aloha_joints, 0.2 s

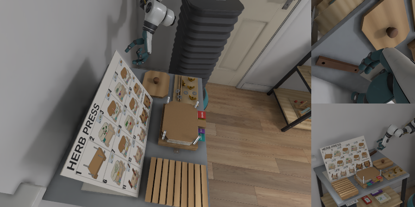R joints -6 37 117 11 -86 -75, 387 -478 132, 28 -84 -46, 33 54 -78, 47, tips 15 16 124, 24 78 126, 6 78 126, -10 40 66, -22 39 59. Torso joints 400. Base. Camera 1023 -430 608, -59 9 -80, 5 100 8
[-0.099, 0.639, 2.051, 0.188, -1.507, -1.313, 0.49, 0.015, 0.016, 0.124, 0.024, 0.078, 0.126, 0.006, 0.078, 0.126, -0.010, 0.040, 0.066, -0.022, 0.039, 0.059, 0.400, 0.000, 0.000, 0.000]

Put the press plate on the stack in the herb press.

[-0.069, 0.579, 2.024, 0.149, -1.494, -1.052, 0.52, 0.015, 0.015, 0.124, 0.024, 0.079, 0.125, 0.006, 0.079, 0.126, -0.010, 0.040, 0.066, -0.021, 0.039, 0.059, 0.400, 0.000, 0.000, 0.000]
